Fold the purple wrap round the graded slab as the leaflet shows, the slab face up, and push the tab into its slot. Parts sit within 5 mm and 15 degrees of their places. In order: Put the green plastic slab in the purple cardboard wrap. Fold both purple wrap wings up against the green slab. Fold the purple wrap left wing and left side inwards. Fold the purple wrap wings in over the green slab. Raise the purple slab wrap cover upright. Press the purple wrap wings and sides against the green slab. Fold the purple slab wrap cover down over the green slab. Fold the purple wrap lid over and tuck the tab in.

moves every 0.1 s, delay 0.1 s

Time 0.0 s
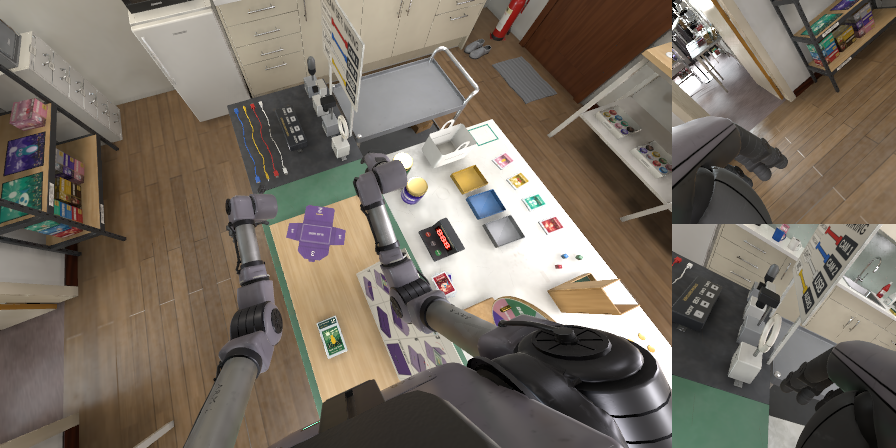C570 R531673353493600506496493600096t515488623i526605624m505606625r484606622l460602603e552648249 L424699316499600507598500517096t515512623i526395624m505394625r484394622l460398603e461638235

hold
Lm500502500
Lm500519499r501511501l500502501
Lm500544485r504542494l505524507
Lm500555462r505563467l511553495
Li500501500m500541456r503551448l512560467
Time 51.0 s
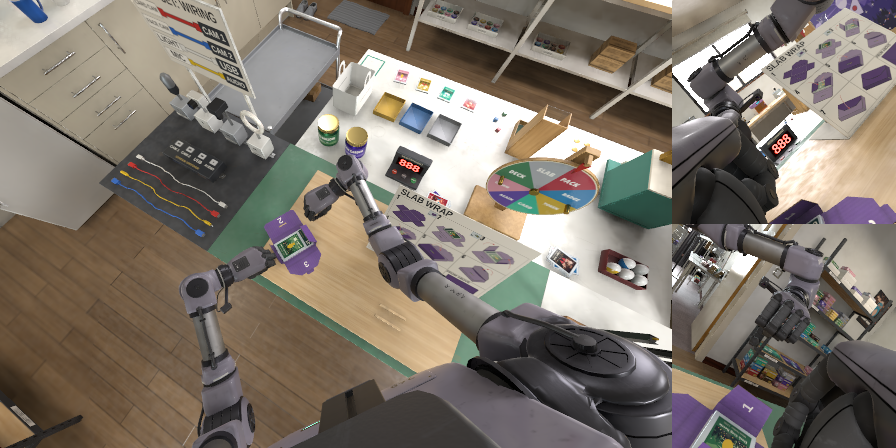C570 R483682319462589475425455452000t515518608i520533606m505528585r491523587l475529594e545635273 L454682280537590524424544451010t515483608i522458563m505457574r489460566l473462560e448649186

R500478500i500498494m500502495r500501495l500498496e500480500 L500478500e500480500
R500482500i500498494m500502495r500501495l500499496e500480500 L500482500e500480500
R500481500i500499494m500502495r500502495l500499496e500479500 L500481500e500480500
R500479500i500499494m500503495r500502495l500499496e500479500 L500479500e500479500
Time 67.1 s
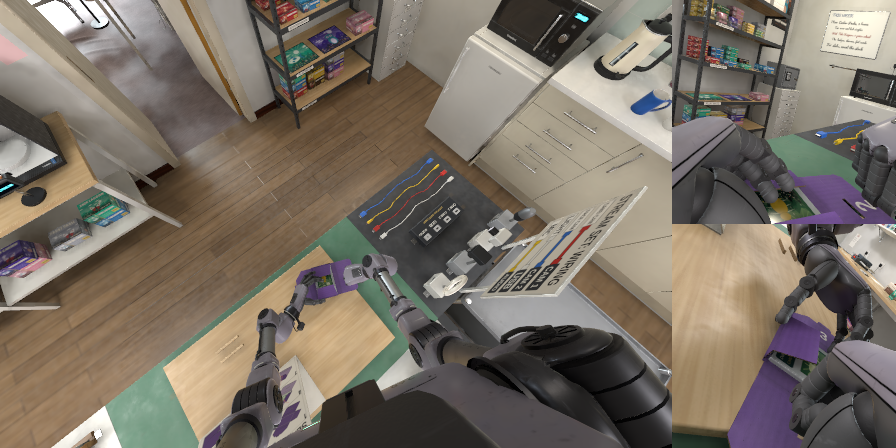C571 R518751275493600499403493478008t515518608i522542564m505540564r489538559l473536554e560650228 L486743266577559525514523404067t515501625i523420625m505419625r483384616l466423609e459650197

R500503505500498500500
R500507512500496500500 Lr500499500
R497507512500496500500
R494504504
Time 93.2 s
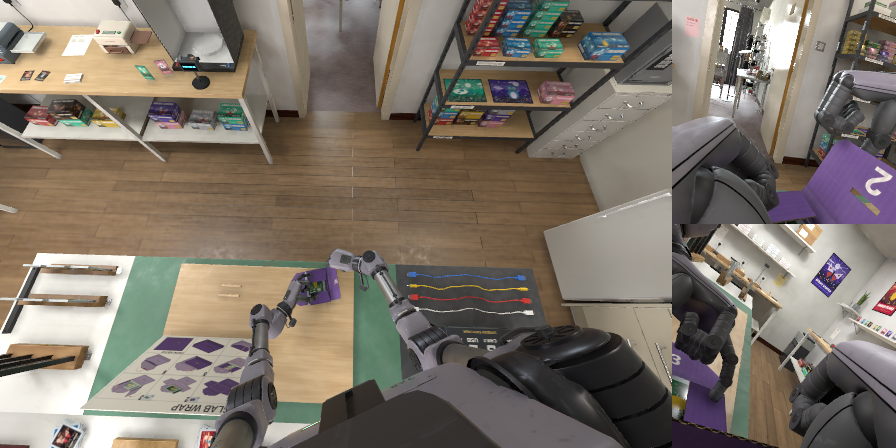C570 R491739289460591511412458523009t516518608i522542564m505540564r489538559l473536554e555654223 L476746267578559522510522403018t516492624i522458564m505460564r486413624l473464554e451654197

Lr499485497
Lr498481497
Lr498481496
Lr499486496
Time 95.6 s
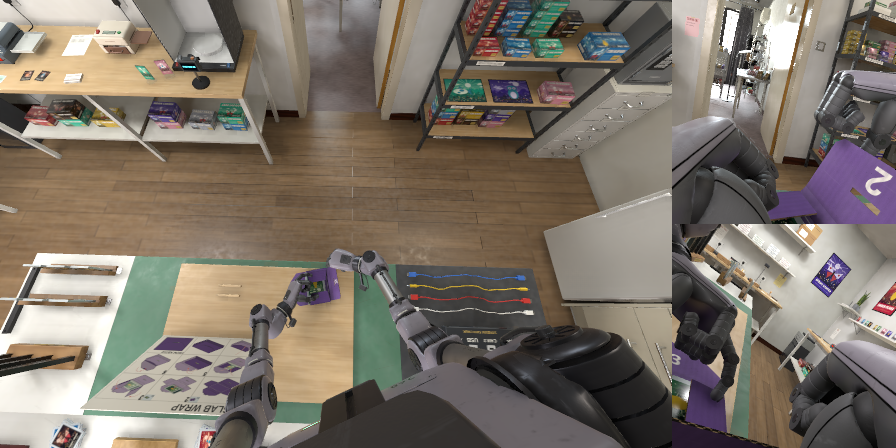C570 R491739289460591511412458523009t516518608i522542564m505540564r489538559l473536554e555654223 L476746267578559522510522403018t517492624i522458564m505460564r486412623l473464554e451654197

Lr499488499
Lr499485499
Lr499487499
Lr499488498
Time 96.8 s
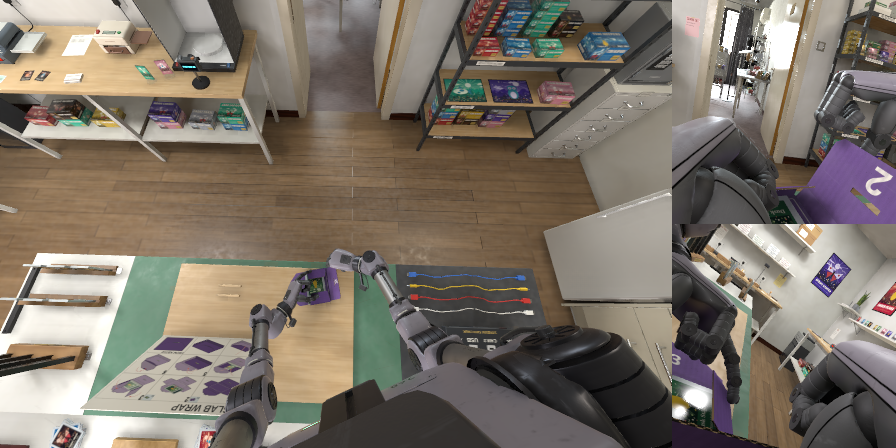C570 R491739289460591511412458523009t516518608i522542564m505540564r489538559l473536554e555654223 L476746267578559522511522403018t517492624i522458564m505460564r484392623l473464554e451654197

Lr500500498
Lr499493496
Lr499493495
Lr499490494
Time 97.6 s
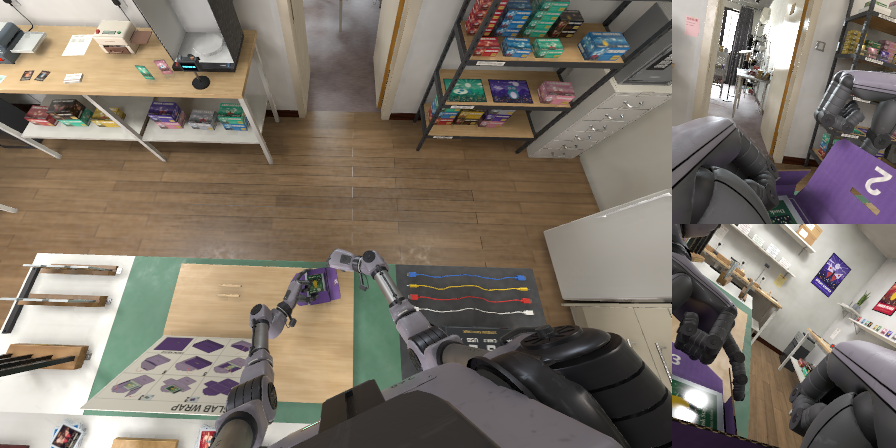C570 R491739289460591511412458523009t516518608i522542564m505540564r489538559l473536554e555654223 L476746267578559522510522403018t517492624i522458564m505460564r483386619l473464554e451654197

Lr501511505
Lr501512504
Lr501510503
Lr500503500
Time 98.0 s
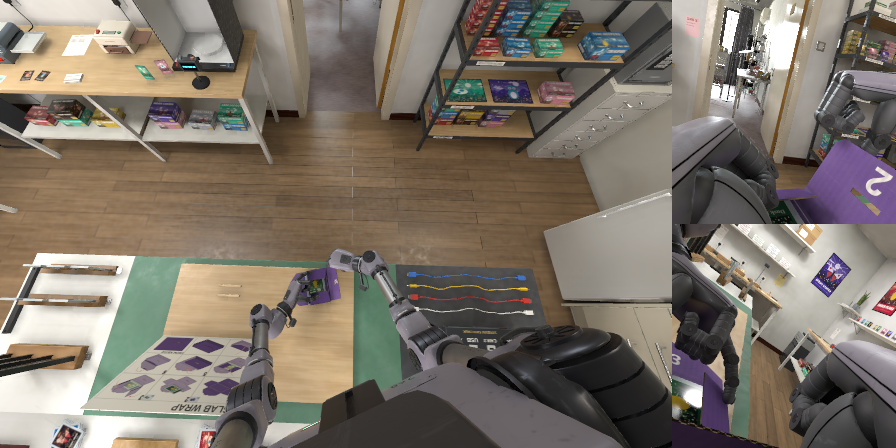C570 R491739289460591511412458523009t516518608i522542564m505540564r489538559l473536554e555654223 L476746267578559522511522403018t517492624i522458564m505460564r484398624l473464554e451654197

Lr499494497
Lr499490495
Lr499488495
Lr499486494
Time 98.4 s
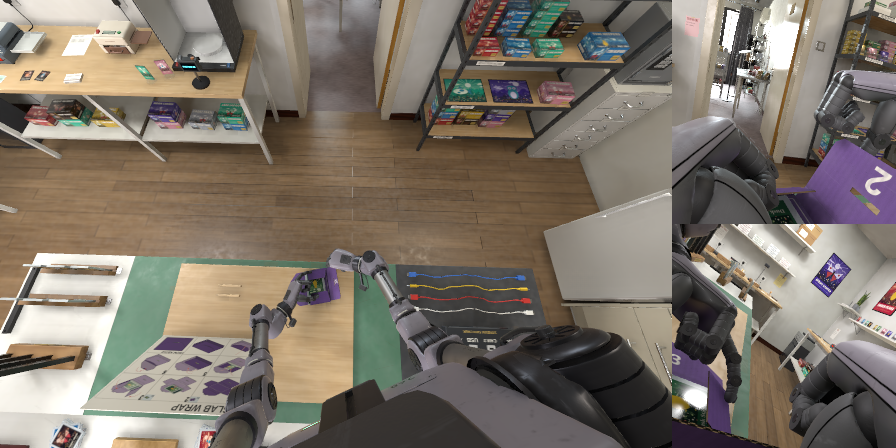C570 R491739289460591511412458523009t516518608i522542564m505540564r489538559l473536554e555654223 L476746267578559522510522403018t517492624i522458564m505460564r484392621l473464554e451654197

Lr499492497
Lr500502502
Lr501508504
Lr501511505
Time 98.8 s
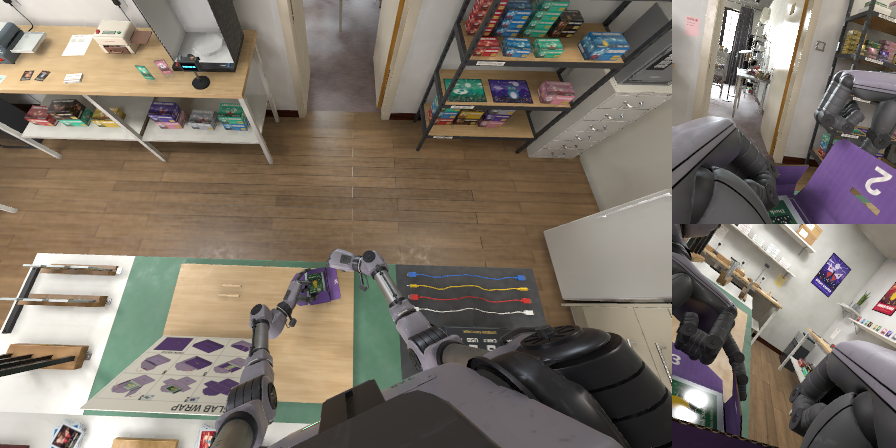C570 R491739289460591511412458523009t516518608i522542564m505540564r489538559l473536554e555654223 L476746267578559522510522403018t517492624i522458564m505460564r483384619l473464554e451654197

Lr501514505
Lr501515505
Lr501512503
Lr500503500
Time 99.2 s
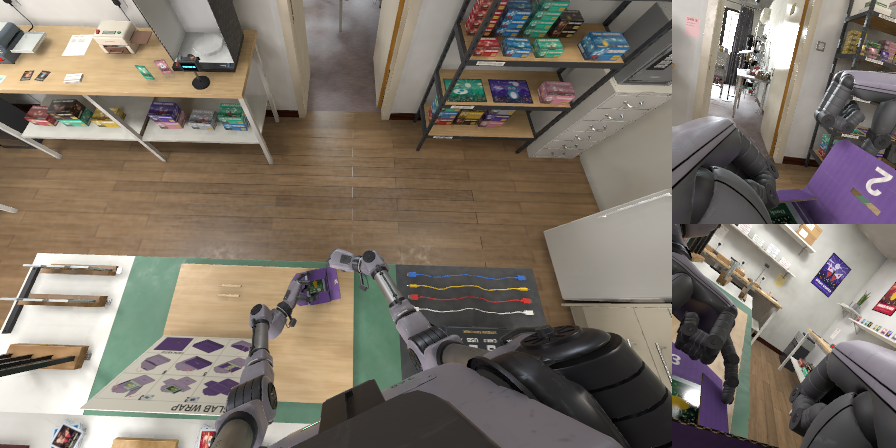C570 R491739289460591511412458523009t516518608i522542564m505540564r489538559l473536554e555654223 L476746267578559522511522403018t517492624i522458564m505460564r484400625l473464554e451654197

Lr499492497
Lr499485495
L500501500r498483494
L500502500r498482492
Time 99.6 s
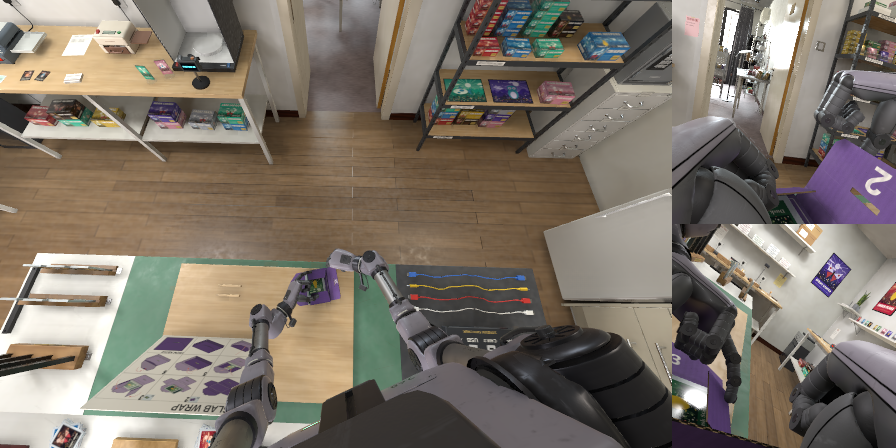C570 R491739289460591511412458523009t516518608i522542564m505540564r489538559l473536554e555654223 L476746267578559522510522403018t517492624i522458564m505460564r484391621l473464554e451654197

L500503500r499491496
Lr500505502
Lr501512505
R500500499 Lr502516507
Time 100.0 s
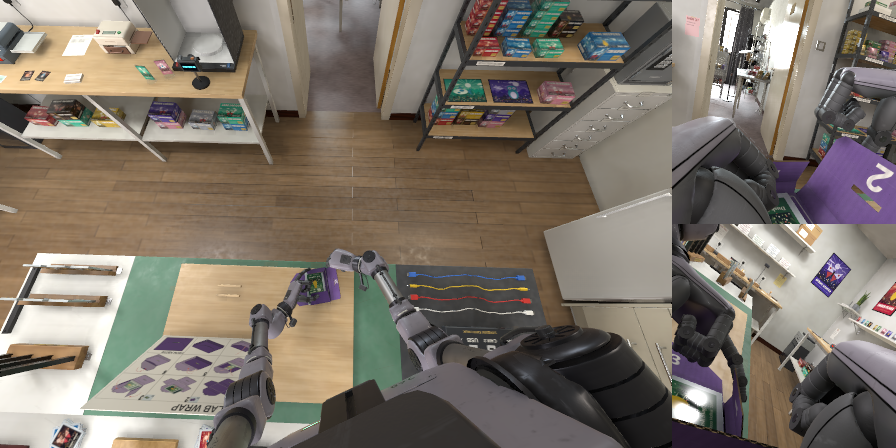C570 R491739289460591511412458523009t516518608i522542564m505540564r489538559l473536554e555654223 L476747267578559522511522403018t517492624i522458564m505460564r483382618l473464554e450654199

Lr502516506
Lr501515505
Lt500501499r501511503
Lt500500499r500502500
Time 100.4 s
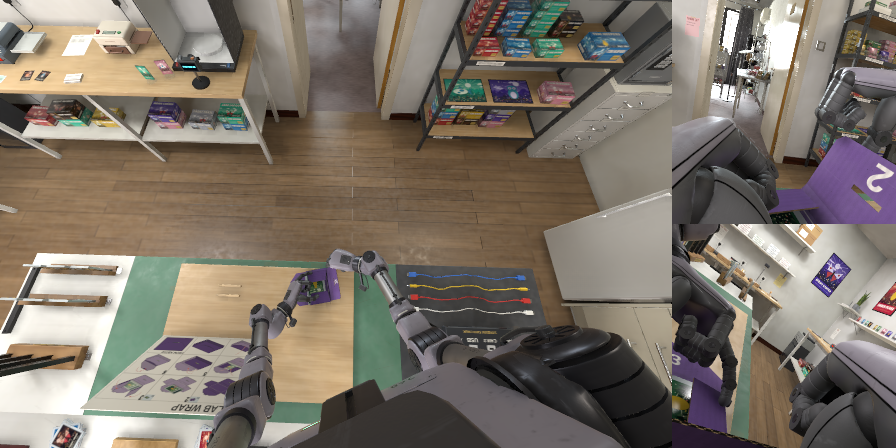C570 R491739289460591511412458523009t516518608i522542564m505540564r489538559l473536554e555654223 L476747267578559522511522403018t517492624i522458564m505460564r485400625l473464554e450654199

Lt500499500r499491497
Lt500500501r499486495
Lr498484494
Lt500499500r498484493
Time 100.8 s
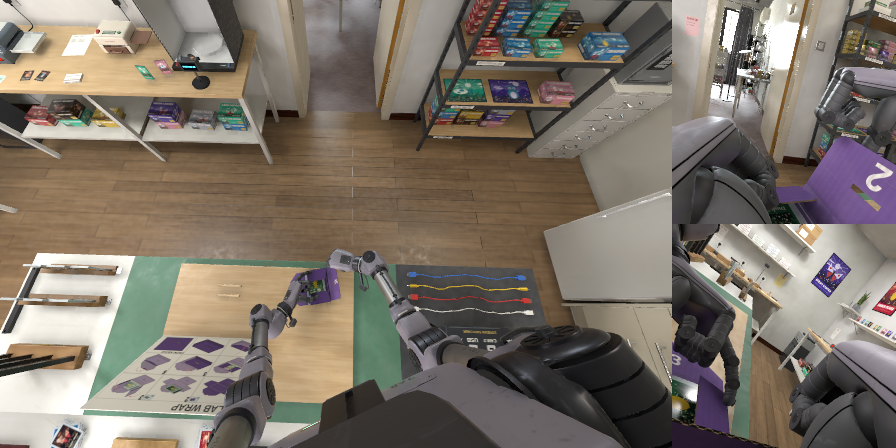C570 R491739289460591511412458523009t516518608i522542564m505540564r489538559l473536554e555654223 L476747267578559522510522403017t517492624i522458564m505460564r484391621l473464554e450654199

Lt500499499r499490495
Lr500503501
Lt500501500r501510505
Lt500500501r501512506
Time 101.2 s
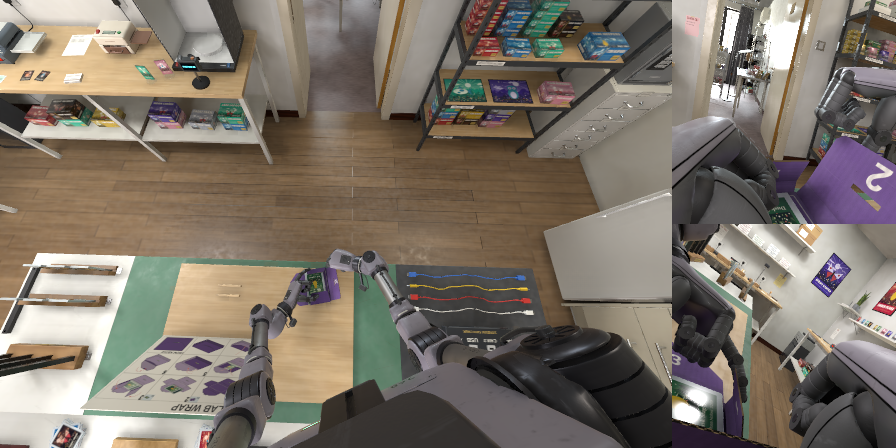C570 R491739289460591511412458523009t516518608i522542564m505540564r489538559l473536554e555654223 L476747267578559522511522403017t517491624i522458564m505460564r483382617l473464554e450654199

Lr501515506
Lt499501500r502517505
Lr502516504
Lr501508501
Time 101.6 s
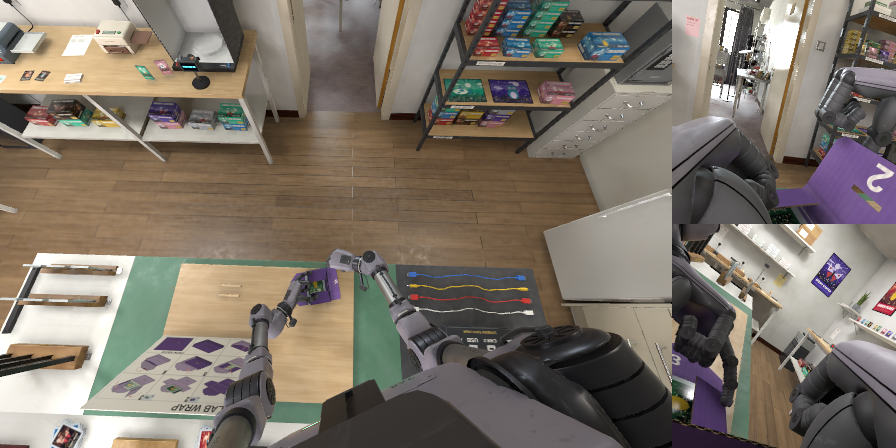C570 R491739289460591511412458523009t516518608i522542564m505540564r489538559l473536554e555654223 L476747267578559522511522403017t517491624i522458564m505460564r484399624l473464554e450654199

Lr500496498
Lr499486495
Lr498482494
Lt501497499r498481493
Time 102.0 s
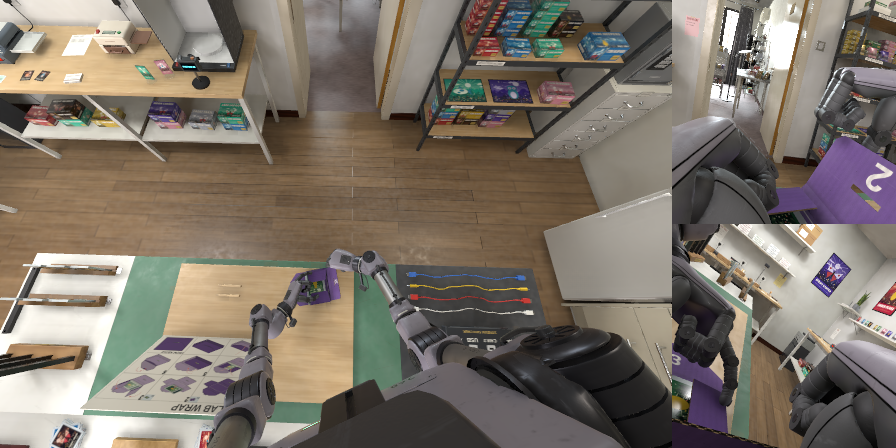C570 R491739289460591511412458523009t516518608i522542564m505540564r489538559l473536554e555654223 L476747267578559522510522403018t516492624i522458564m505460564r484394622l473464554e450654199

Lr499486494
Lt500498499r500498500
Lr501509504
Lt500501501r501512505
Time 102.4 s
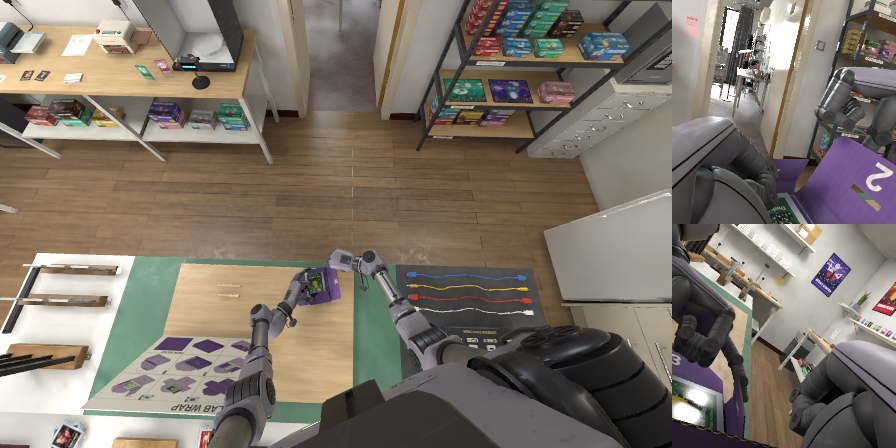C570 R491739289460591511412458523009t516518608i522542564m505540564r489538559l473536554e555654223 L476747267578559522511522403015t517489623i522458564m505460564r483380617l473464554e450654199

Lt500501501
Lt500502501r501510503
Lt499502501r501515503
Lr502518504
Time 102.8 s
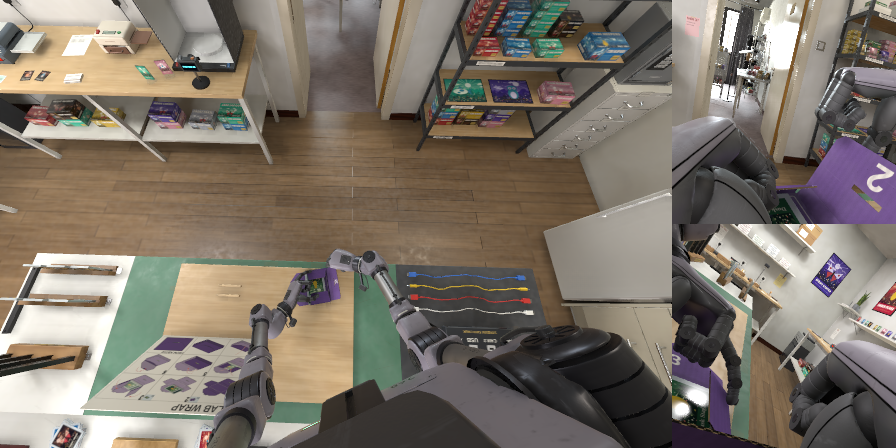C570 R491739289460591511412458523009t516518608i522542564m505540564r489538559l473536554e555654223 L476747267578559522511522403016t517490624i522458564m505460564r484392622l473464554e450654199

Lr502517502
Lt500501499r501513500
Lr500506499
Lr500498497
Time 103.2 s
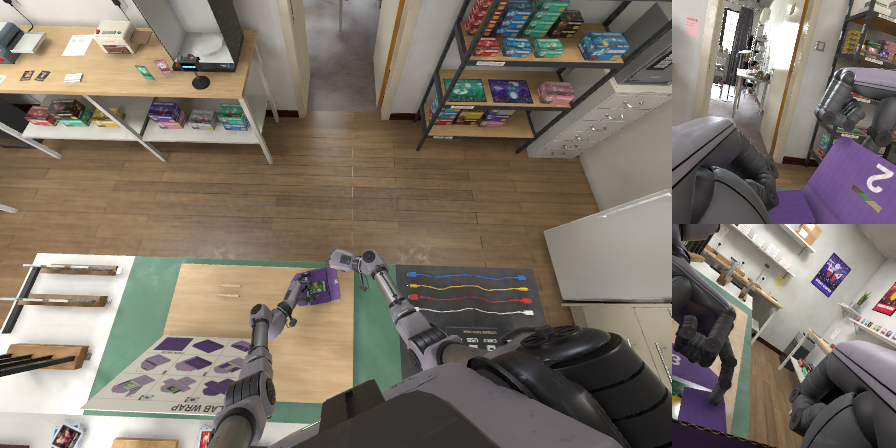C570 R491739289460591511412458523009t516518608i522542564m505540564r489538559l473536554e555654223 L476747267578559522510522403018t516492624i522458564m505460564r486411624l473464554e450654199

L500501500t500499500r499492496
Lt500498500r499493496
Lt500499499r499490496
Lt500499500r499493499
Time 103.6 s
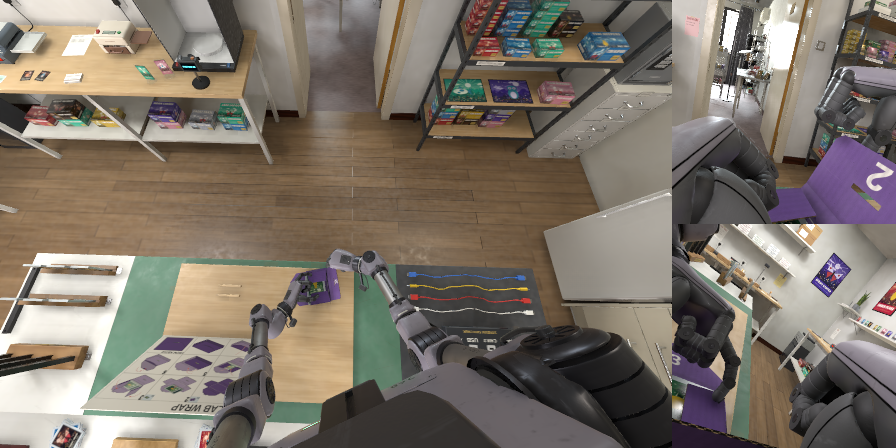C570 R491739289460591511412458523009t516518608i522542564m505540564r489538559l473536554e555654223 L476747267578559522510522403016t517491624i522458564m505460564r485405619l473464554e450654200

Lt500501500r500497502
Lt500502501r501507505
L500500500501500500500r501507505
L501500499502499503500r501510504
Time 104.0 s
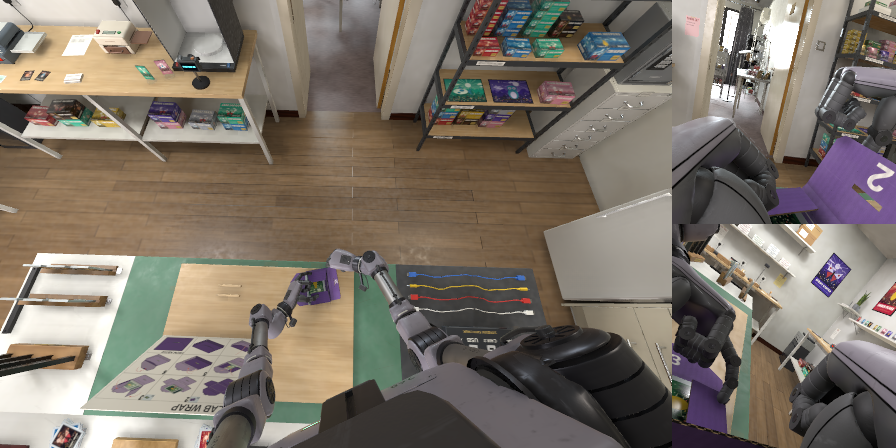C570 R491739289460591511412458523009t516518608i522542564m505540564r489538559l473536554e555654223 L476747267578559522511523403017t517491624i522458564m505460564r485403622l473464554e450654200

L501500499503498505500t500499500r501513502
L502500499503499505500t499500500r501511499
L500500502502499504500t500499499r500502498
L499500504t500501500r499492496
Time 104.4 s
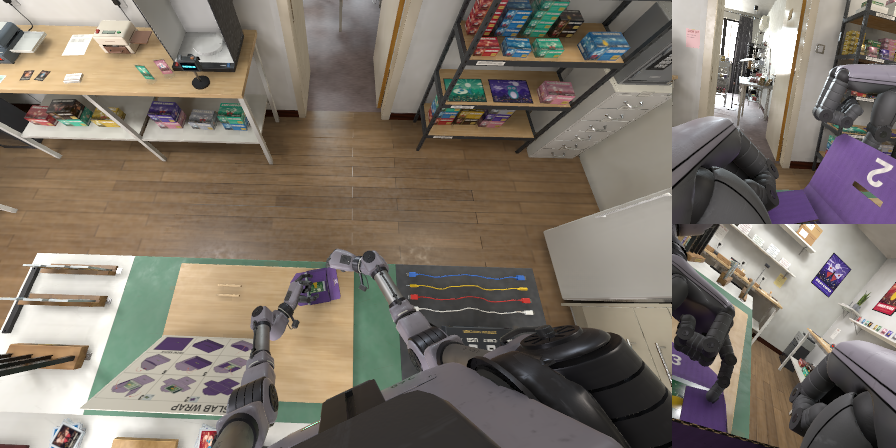C570 R491739289460591511412458523009t516518608i522542564m505540564r489538559l473536554e555654223 L476747267573563526510527404017t517491624i522458564m505460564r486415624l473464554e452654196

L500500503501499502500r499492496
L499500504502499502500t500500501r499491496
L500501502502500501500r499489497
L499500502501500501500r499490500
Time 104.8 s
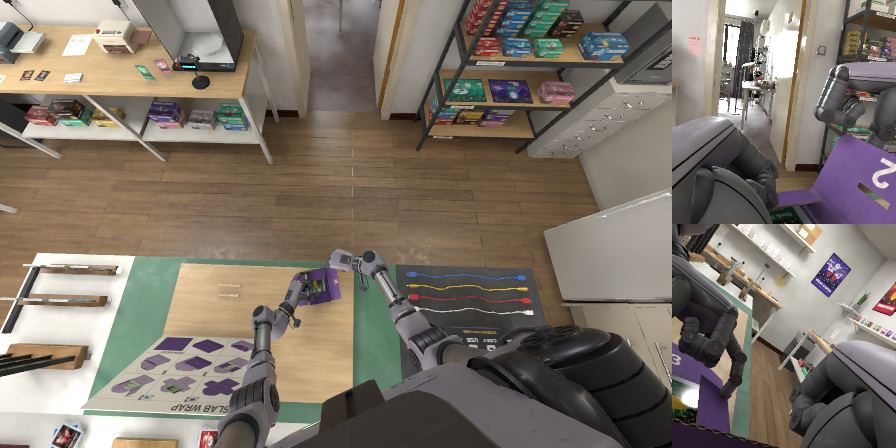C570 R491739289460591511412458523009t516518608i522542564m505540564r489538559l473536554e555654223 L476747269571564528511530405018t517492624i522458564m505460564r485405619l473464554e452654196

Lt499501499r500500503
Lt499501499r501505503
Lr501512503
Lr501515502
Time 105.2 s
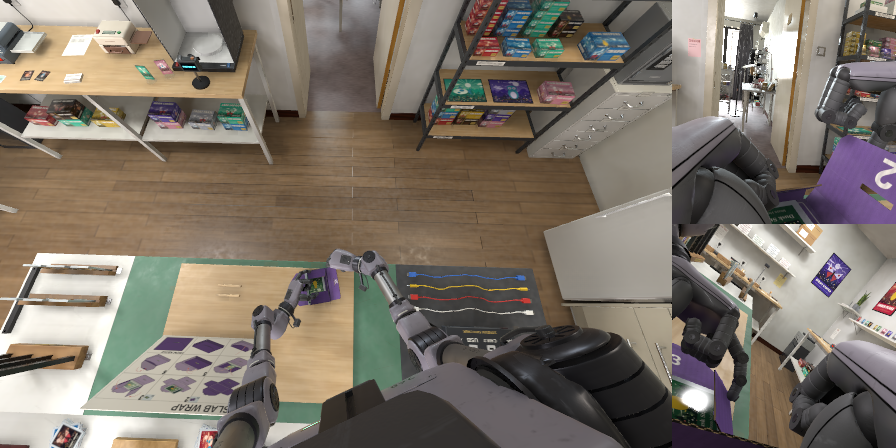C570 R491739289460591511412458523009t516518608i522542564m505540564r489538559l473536554e555654223 L475747269571565529511530405018t517492624i522458564m505460564r485402621l473464554e452654196

Lr501515502
Lt500500501r501512501
Lr500503500
Lr499492498
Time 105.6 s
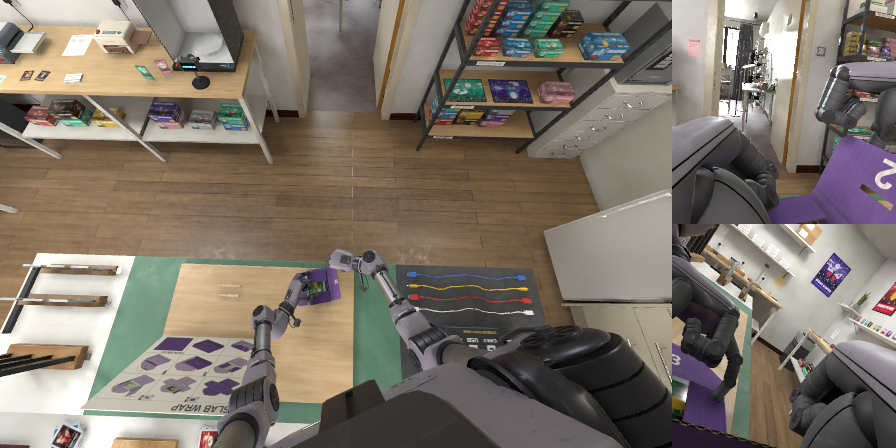C570 R491739289460591511412458523009t516518608i522542564m505540564r489538559l473536554e555654223 L475747269571565529511530405018t516492624i522458564m505460564r486417623l473464554e452654196

Lr499487498
L500499499502500501500r499485498
L501497499505500503500r498484497
L502496498507500505500r499488497
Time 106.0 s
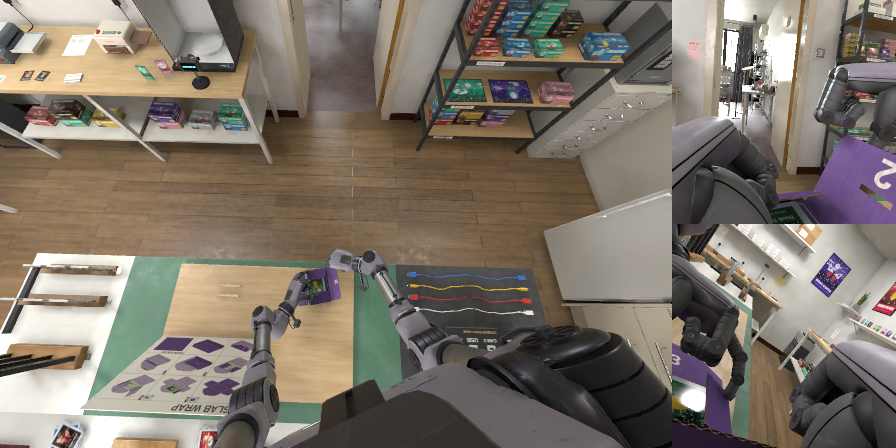C570 R491739289460591511412458523009t516518608i522542564m505540564r489538559l473536554e555654223 L475747269570565530510532406017t517492625i522458564m505460564r485403621l473464554e452654196

L502496497508500505500r500502500
L502496496508499505500r501509502
L501497496507499506500r501511503
L501498497504500504500
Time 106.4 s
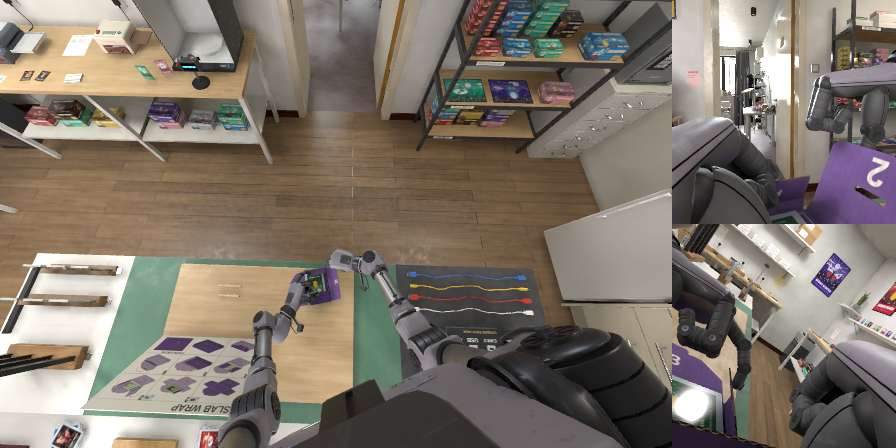C570 R491739289460591511412458523009t516518608i522542564m505540564r489538559l473536554e555654223 L476745268564567538508543410017t517491625i522458564m505460564r485402621l473464554e453654192

L501499499502500501500
L500499500
hold
L500500500
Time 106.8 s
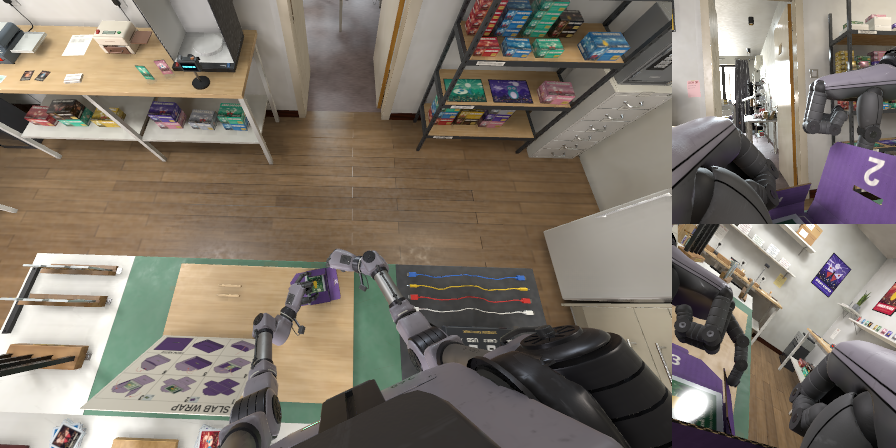C570 R491739289460591511412458523009t516518608i522542564m505540564r489538559l473536554e555654223 L476745267563567540507546412018t517492625i522458564m505460564r485406622l473464554e454654191

hold
L501500499501500501500
L501499497502500502500
L501500495500500500500
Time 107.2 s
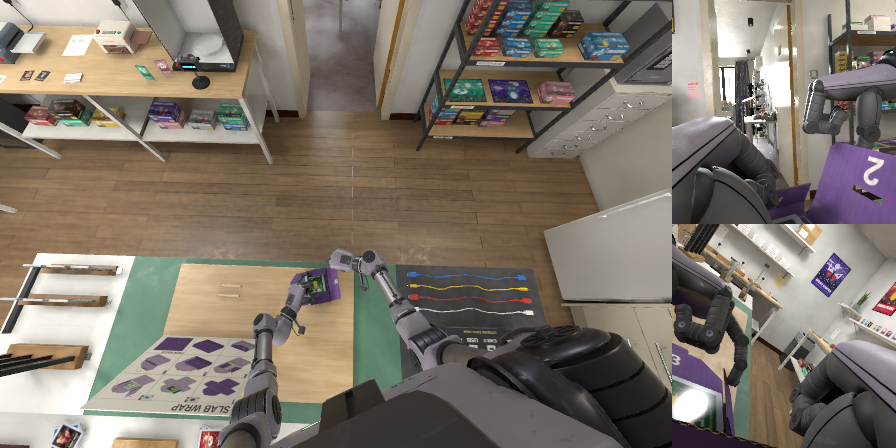C570 R491739289460591511412458523009t516518608i522542564m505540564r489538559l473536554e555654223 L476745267562567540506547412017t517491625i522458564m505460564r485406622l473464554e454654191

L500501494496500497500
L500501496494501495500
L500502497493501495500
L499503498492500495500
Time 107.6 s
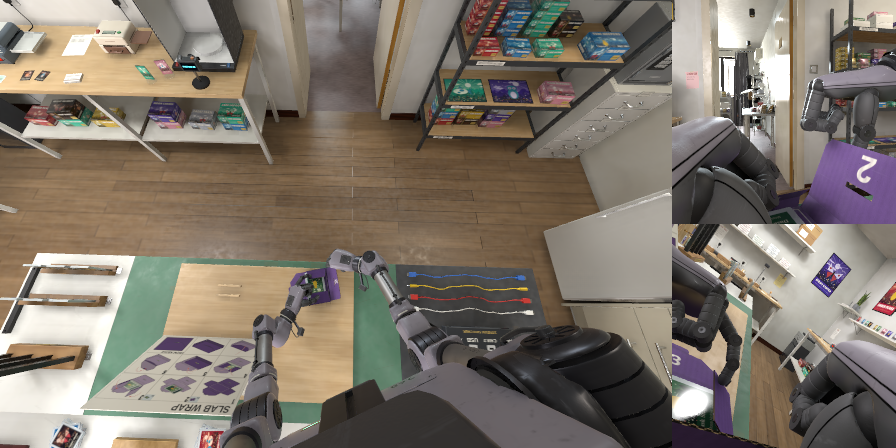C570 R491739289460591511412458523009t516518608i522542564m505540564r489538559l473536554e555654223 L477745265566566536508542409018t517492625i522458564m505460564r485406622l473464554e454654189

L499503499492500495500
L500503500493500495500
L499503501494500495500
L500502500496500497500r500501499
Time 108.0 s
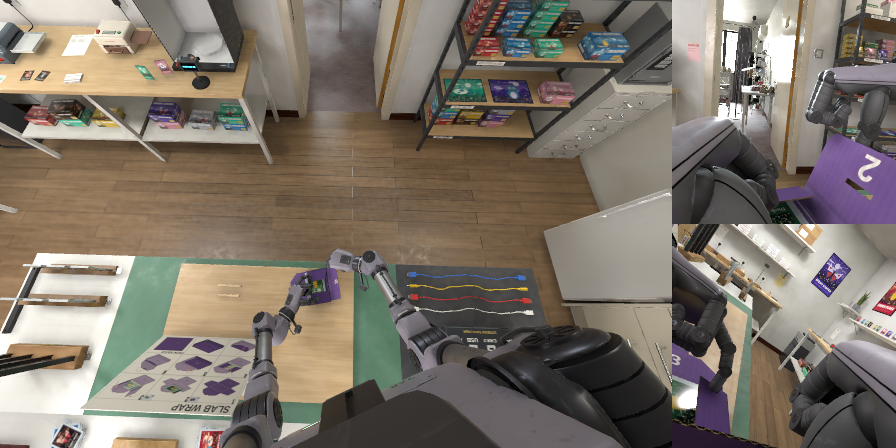C570 R491739289460591511412458523009t516518608i522542564m505540564r489538559l473536554e555654223 L476746264571565529510530405017t517491625i522458564m505460564r485406622l473464554e454654189

Lr500502499
hold
Lr500501500
Lr500499501
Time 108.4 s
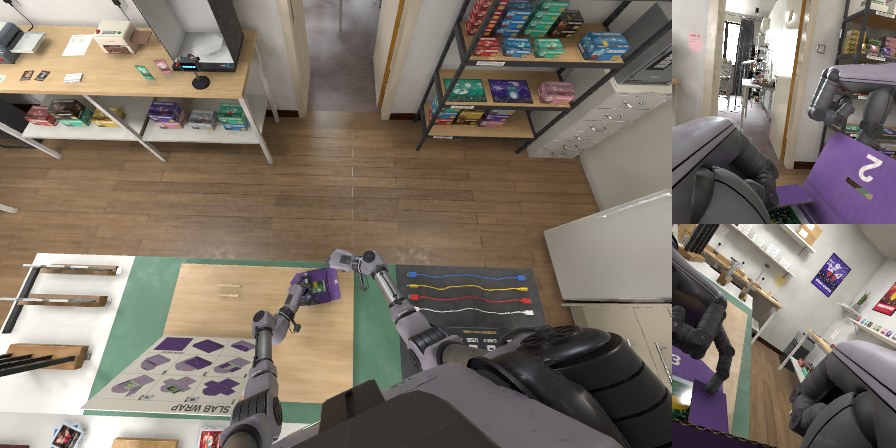C570 R491739289460591511412458523009t516518608i522542564m505540564r489538559l473536554e555654223 L476746264572564527511528405017t517491625i522458564m505460564r485408621l473464554e454654190

L500501500501500501500
L500501500502500502500
L500501499503500502500
L501502499503500502500
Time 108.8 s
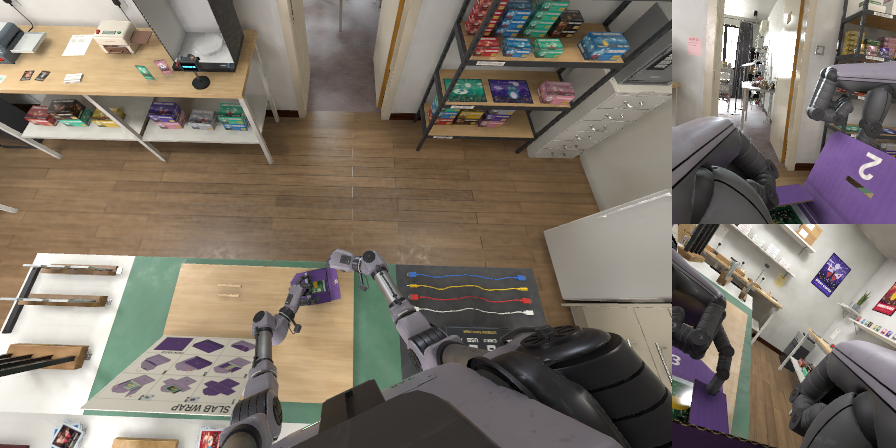C570 R491739289460591511412458523009t516518608i522542564m505540564r489538559l473536554e555654223 L476747264571565528510530405017t518491625i522458564m505460564r485406622l473464554e454654190

hold
L501501500
hold
hold
L501502500502499502500
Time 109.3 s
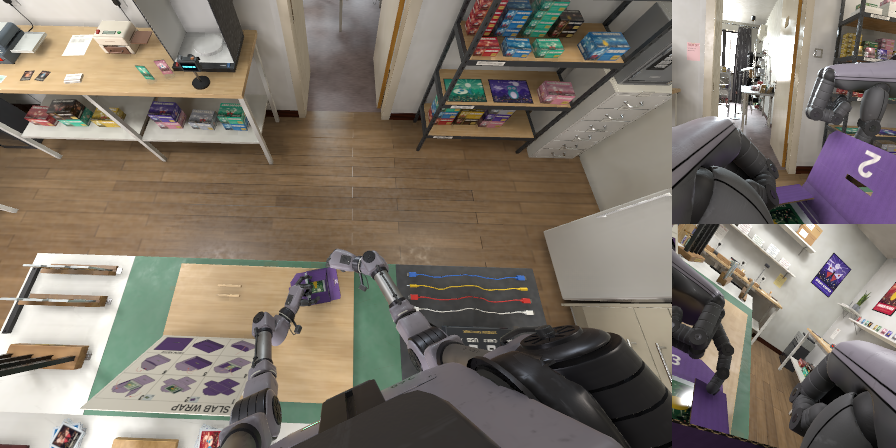C570 R491739289460591511412458523009t516518608i522542564m505540564r489538559l473536554e555654223 L476747264570565529510532406016t519490625i522458564m505460564r485406622l473464554e454654190

L501503500504498503500r500501499
L501503501504499503500
L501502503
L501501505501499502500r500499500
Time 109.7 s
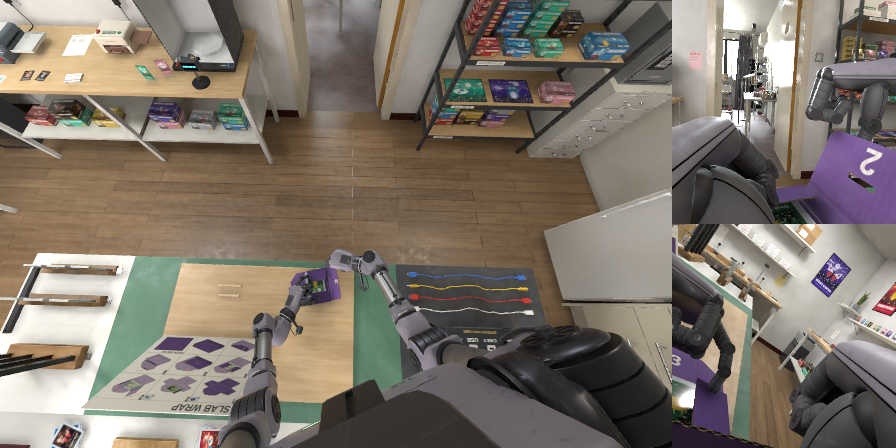C570 R491739289460591511412458523009t516518608i522542564m505540564r489538559l473536554e555654223 L476747265568566532510535407015t522489625i522458564m505460564r485407621l473464554e453654191

L501501506r500499501
L500502505
L500502504502500501500
L500501504r500501500
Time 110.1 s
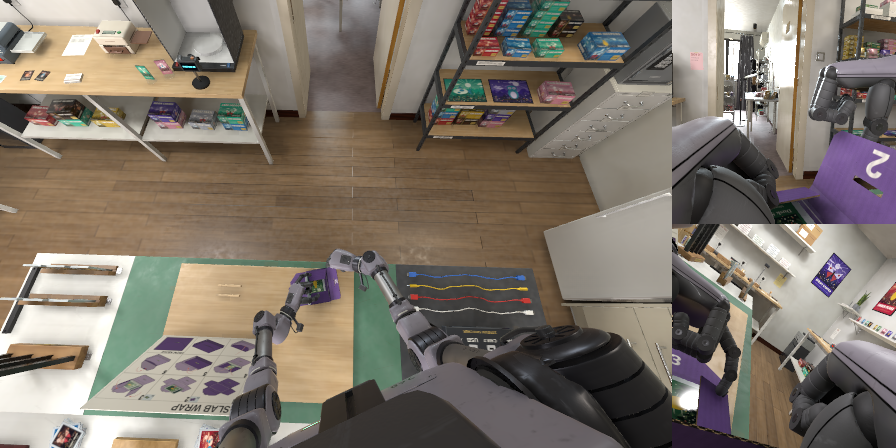C570 R491739289460591511412458523009t516518608i522542564m505540564r489538559l473536554e555654223 L476747267567567533510536407015t522489625i522458564m505460564r485406622l473464554e453654193

L500501503
hold
hold
hold
L500499500498500498500
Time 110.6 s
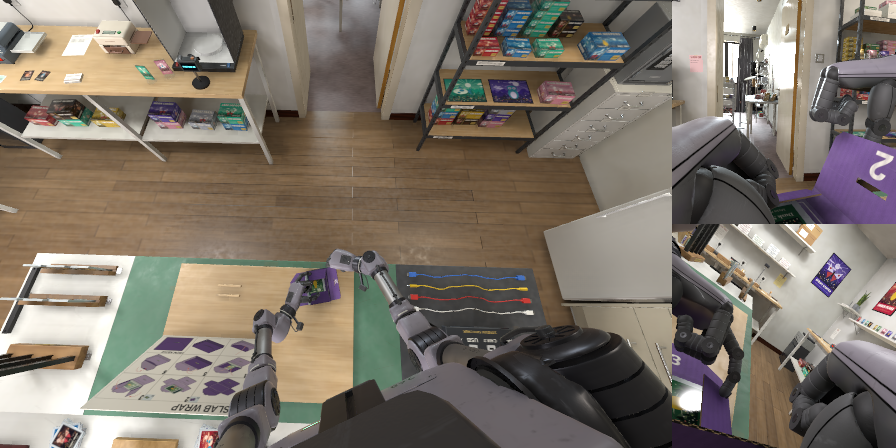C570 R491739289460591511412458523009t516518608i522542564m505540564r489538559l473536554e555654223 L476747268567567533510536407016t522490625i522458564m505460564r485407622l473464554e453654194

L500498499494501495500r500500499
L499497496492502493500
L499496494491502493500
L500496492490502495500r500500501
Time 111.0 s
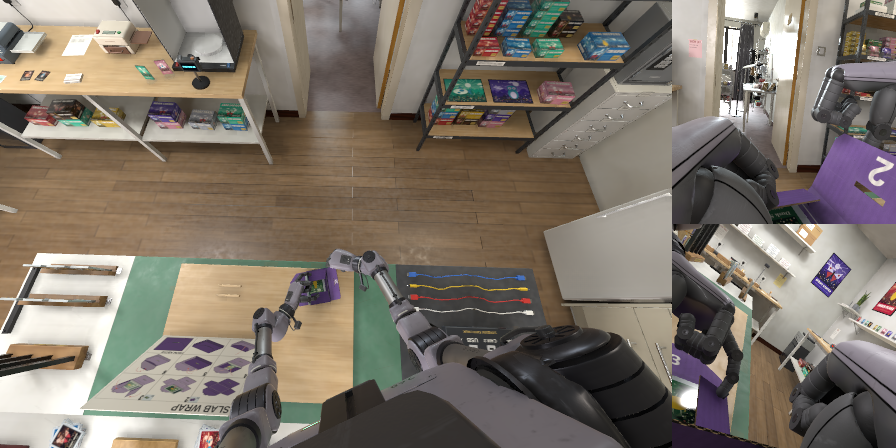C570 R491739289460591511412458523009t516518608i522542564m505540564r489538559l473536554e555654223 L476746267571564527511529405017t517491625i522458564m505460564r485407621l473464554e454654193

L502497493490501497500
L502497494492500499500r500501502
L501498496495499500500
L501499498497499500500
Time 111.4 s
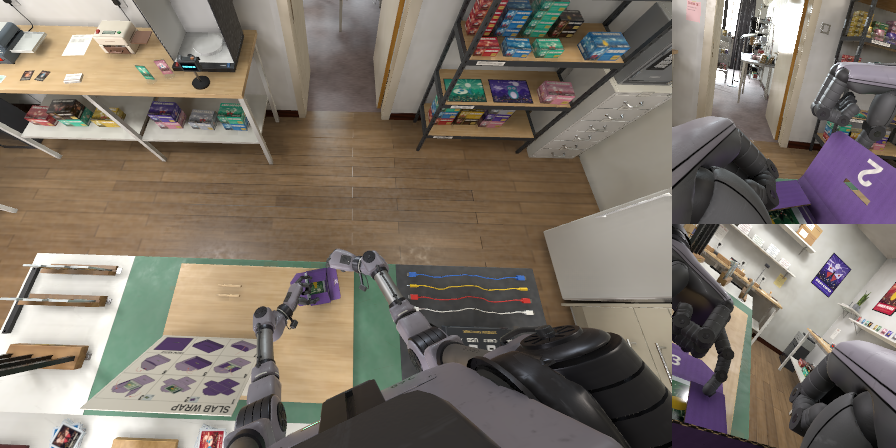C570 R491739289460591511412458523009t516518608i522542564m505540564r489538559l473536554e555654223 L476745264575564517510514402018t517492625i522458564m505460564r485406622l473464554e457654187

Lr500501499
L500500500
Lr500500499
hold
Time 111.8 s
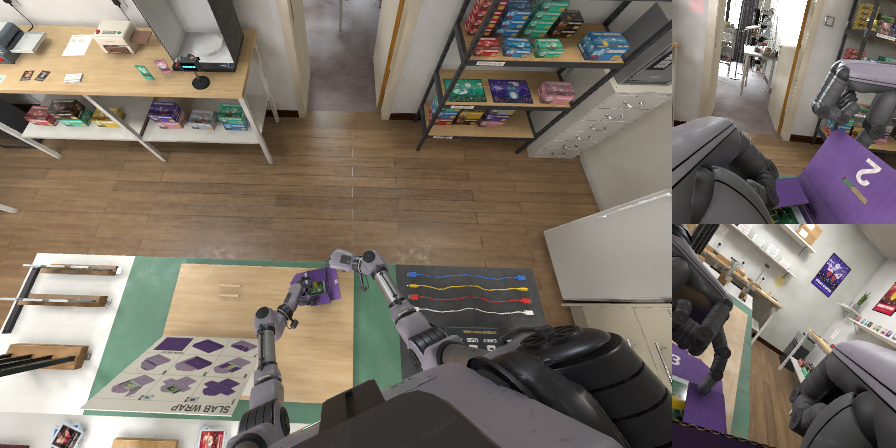C570 R491739289460591511412458523009t516518608i522542564m505540564r489538559l473536554e555654223 L476745263575564516511512401018t517492625i522458564m505460564r485407622l473464554e459654185

Lt497518498
Lt497520498
Lt498518498
Lt499510498r500499500
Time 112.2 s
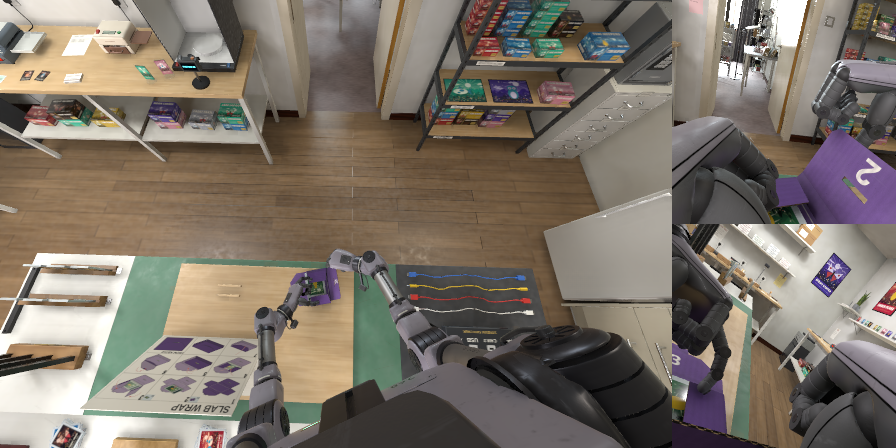C570 R491739289460591511412458523009t516518608i522542564m505540564r489538559l473536554e555654223 L476745263575564516511512401031t514505624i522458564m505460564r485407622l473464554e459654185

Lt499505498
Lr500498500
hold
Lt500501500r500499500
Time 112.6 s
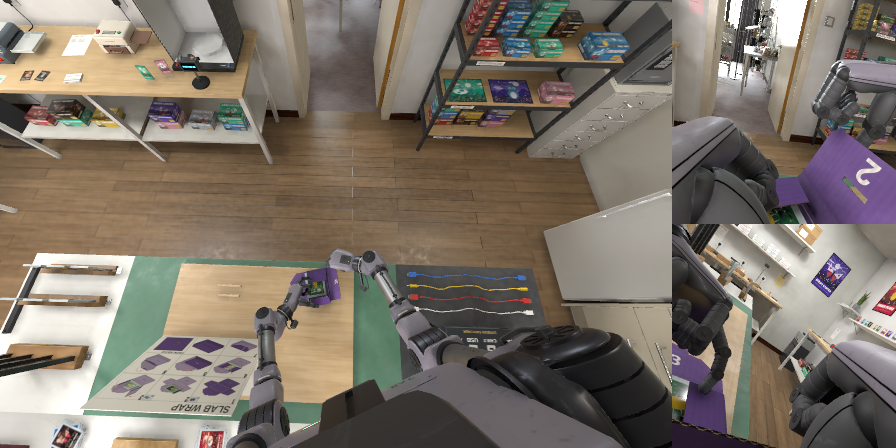C570 R491739289460591511412458523009t516518608i522542564m505540564r489538559l473536554e555654223 L476745263575564516511512401041t513515622i522458564m505460564r485406622l473464554e459654185

Lr500501500
Lr500502500
Lr500503500
Lr500503500
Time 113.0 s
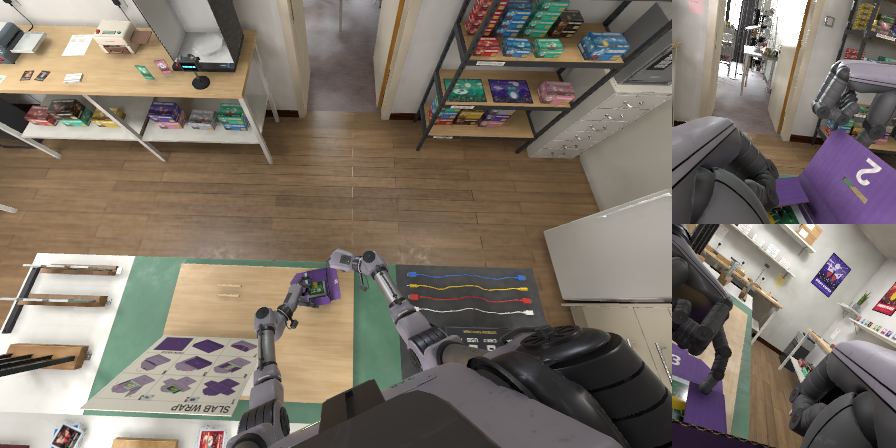C570 R491739289460591511412458523009t516518608i522542564m505540564r489538559l473536554e555654223 L476745263575564516511512401042t513516621i522458564m505460564r485406622l473464554e459654185

hold
L500501500501500500500r500501500
L501502498504501500500r500499500
L501504496508501501500r500497500
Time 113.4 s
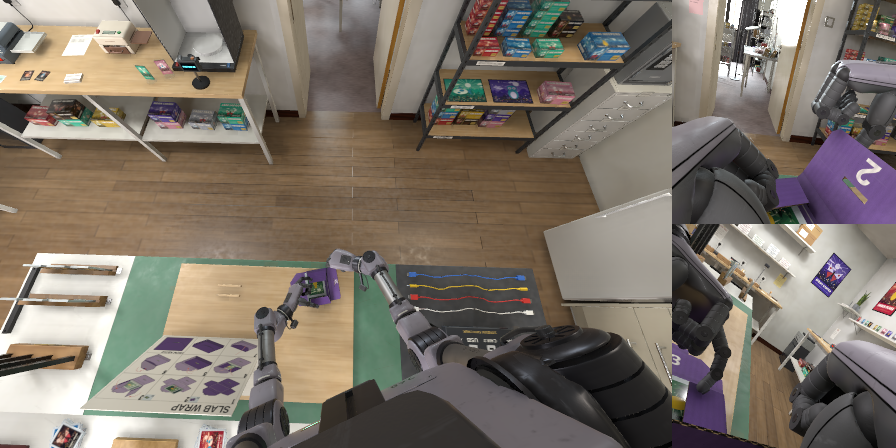C570 R491739289460591511412458523009t516518608i522542564m505540564r489538559l473536554e555654223 L476745263575564517511512401042t513516622i522458564m505460564r485408622l473464554e458654185

L500504497509500501500r500496500
L500504499507499501500
L499502502
L499500505500500500500r500501500
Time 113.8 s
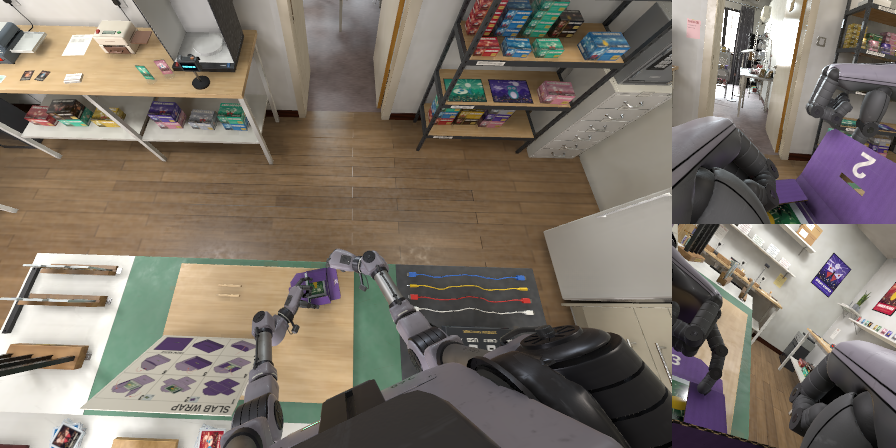C570 R491739289460591511412458523009t516518608i522542564m505540564r489538559l473536554e555654223 L477746262574563524511524403042t514516621i522458564m505460564r485405622l473464554e455654189

L499500506r500502500
L499500506t499497500r500504500
L499500505t499496501r500505500
L500500504t499495501
